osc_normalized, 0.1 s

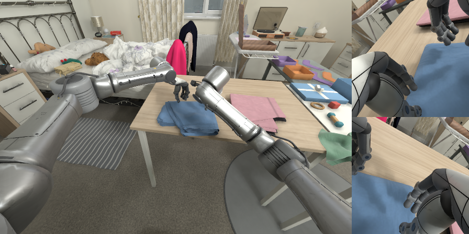R 755 -51 827, 3 7 -100, 97 -25 1, 26, tips 15 29 134, 25 72 135, 6 71 135, -11 72 131. L 804 92 821, -4 -6 -100, -75 66 -1, 27, tips 15 -29 134, 25 -72 135, 7 -72 135, -11 -72 132. Base. Camera 140 15 1254, 75 13 -65, 16 -99 0

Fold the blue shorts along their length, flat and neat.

[-0.039, 0.015, -0.010, -0.002, -0.004, -0.076, 0.50, 0.000, 0.000, 0.000, 0.000, 0.000, 0.000, 0.000, 0.000, 0.000, 0.000, 0.000, 0.000, -0.006, 0.006, -0.007, 0.000, -0.001, -0.106, 0.49, 0.000, 0.000, 0.000, 0.000, 0.000, 0.000, 0.000, 0.000, 0.000, 0.000, 0.000, 0.000, 0.000, 0.000, 0.000]
